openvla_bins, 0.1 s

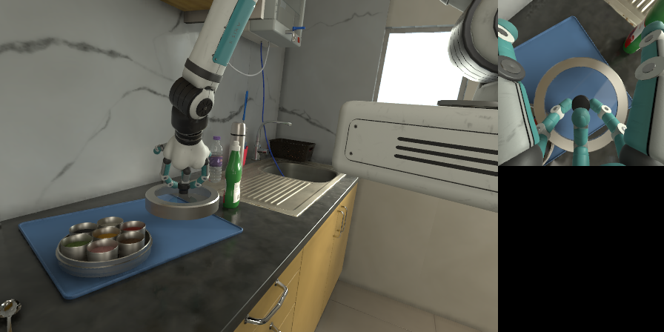R -168 41 744, -22 70 68, 71 59 -38, 91, tips 0 -118 127, 112 -36 130, 13 17 147, 12 -17 93, -20 -8 147. Base. Camera 1204, 9 -97 -22

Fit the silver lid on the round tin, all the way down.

117 129 115 128 127 128 123 128 128 128 128 128 128 128 128 128 128 128 128 128 128 128 128 128 128
